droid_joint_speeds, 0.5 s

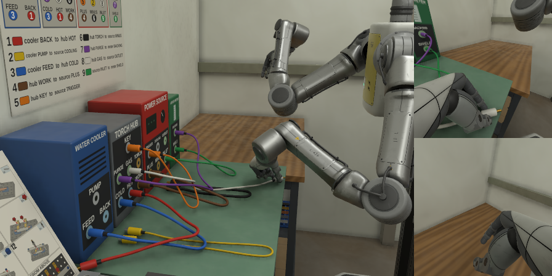R joints 57 -5 49 131 -42 -116 6, 504 -442 293, 37 21 -91, 43 -90 -3, 18, tips 15 27 134, 16 75 136, 7 47 80, -11 43 71. L joints 2 32 -21 128 66 -76 12, 404 117 16, -42 -42 -80, -74 68 3, 3, tips 16 -35 135, 17 -62 136, 7 -47 80, -11 -43 71. Torso joints 740. Base. Camera 330 1410 507, 22 -94 -27, -97 -23 0

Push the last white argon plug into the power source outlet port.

[0.00, 0.00, 0.00, 0.00, 0.00, 0.00, 0.00, 0.83, 0.000, 0.000, 0.000, 0.000, 0.000, 0.000, 0.000, 0.000, 0.000, 0.000, 0.000, 0.000, 0.01, 0.00, 0.00, 0.01, 0.00, -0.01, 0.01, 1.00, 0.007, -0.052, -0.032, 0.013, 0.050, -0.034, 0.000, 0.000, -0.008, 0.000, 0.000, -0.010, 0.000, 0.000, 0.000, 0.000]
